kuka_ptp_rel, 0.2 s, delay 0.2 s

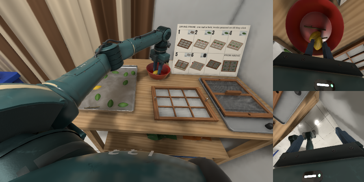R joints -27 125 24 106 118 -75 28, 419 -360 129, 0 0 -100, 0 -100 0, 110. L joints 86 19 -76 41 77 -95 -2, 637 226 51, 1 0 -100, -39 -92 0, 28. Torso joints 276. Base. Head 32 44. Camera 99 43 408, 61 38 -70, 53 -85 0

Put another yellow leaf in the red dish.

R: PTP_REL {A1 -0.05, A2 0.09, A3 0.05, A4 -0.02, A5 0.04, A6 0.00, A7 0.04}
L: PTP_REL {A1 -0.01, A2 -0.02, A3 0.01, A4 -0.13, A5 0.01, A6 0.03, A7 -0.10}
L: GRIP(43.5)
